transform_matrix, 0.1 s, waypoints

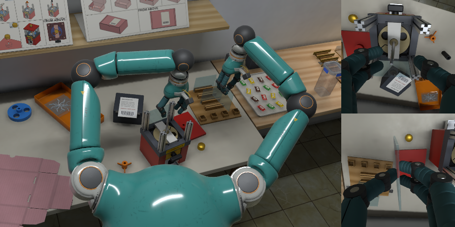R 535 -228 293, -3 6 -100, -52 85 7, 0, tips 0 -8 145, 12 7 146, -12 7 146. L 413 -20 281, 4 3 -100, -51 86 0, 43, tips 0 31 145, 12 -29 147, -12 -29 147. Base. Camera -631 142 1318, 70 -11 -70, -3 -99 12
right matrix: -0.855 -0.517 -0.035 0.535 -0.518 0.853 0.058 -0.228 -0.001 0.068 -0.998 0.293; gripper: 0.000; thumb: 0.000 -0.008 0.145; index: 0.012 0.007 0.146; middle: -0.012 0.007 0.146
left matrix: -0.858 -0.511 0.044 0.413 -0.510 0.859 0.029 -0.020 -0.053 0.002 -0.999 0.281; gripper: 0.043; thumb: 0.000 0.031 0.145; index: 0.012 -0.029 0.147; middle: -0.012 -0.029 0.147
base: 0.000 0.000 0.000

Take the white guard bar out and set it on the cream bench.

right matrix: -0.858 -0.512 -0.035 0.534 -0.513 0.856 0.056 -0.228 0.002 0.066 -0.998 0.293; thumb: 0.000 0.007 0.138; index: 0.012 -0.004 0.141; middle: -0.012 -0.006 0.140
left matrix: -0.858 -0.511 0.049 0.417 -0.511 0.859 0.024 -0.029 -0.055 -0.005 -0.998 0.282; gripper: 0.042; thumb: 0.000 0.031 0.146
